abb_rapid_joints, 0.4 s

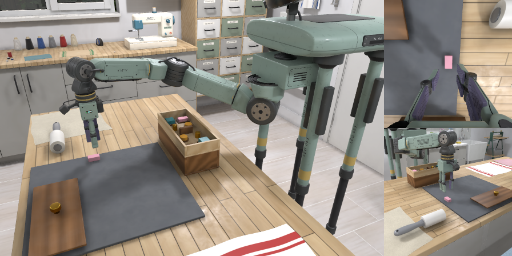R joints 45 106 -86 65 -76 101 22, 831 -118 88, -1 0 -100, 0 -100 0, 39. Torso joints 619. Base. Camera 871 841 585, -35 -82 -45, -92 39 0
MoveAbsJ [45.1,106.4,-85.9,65.4,-76.2,101.0,22.3], vmax, fine, tool0;
g_MoveTo 38.9;
Set_torso [619.4];
Set_base [0.0,0.0,0.0];

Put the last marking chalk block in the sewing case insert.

MoveAbsJ [43.6,106.1,-86.7,63.0,-77.2,100.4,21.3], vmax, fine, tool0;
Set_base [-0.2,0.1,0.0];
